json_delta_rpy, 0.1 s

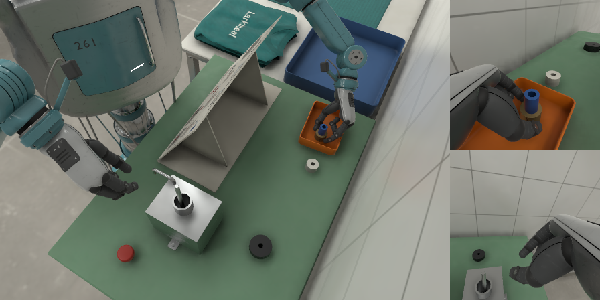R 491 -74 327, 2 47 -88, 100 -3 0, 10, tips 16 29 125, 15 65 125, 6 44 74. L 444 458 20, 0 -65 -76, -100 0 0, 20, tips 15 -23 124, 15 -71 126, 6 -45 63. Base. Camera 798 -51 840, -46 24 -85, 48 88 -1

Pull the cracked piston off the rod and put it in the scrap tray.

{"left": {"position": {"x": -0.3, "y": -0.6, "z": 6.6}, "grip": 0.27, "thumb": {"thumb_x": 0.0, "thumb_y": -2.3, "thumb_z": 0.0}, "index": {"index_x": 0.0, "index_y": 3.0, "index_z": 0.0}, "middle": {"middle_x": 0.0, "middle_y": 0.1, "middle_z": 4.7}}}
